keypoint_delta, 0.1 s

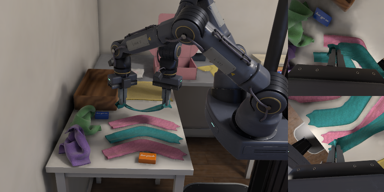R 107 489 995, 0 100 1, -90 0 43, 3. L -73 491 994, 0 100 0, 87 0 50, 3. Base. Camera 1371, 1 42 91, 100 -3 0

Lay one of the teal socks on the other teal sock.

R500501474496499502504499498 L500500474495499498503499503 B500500500
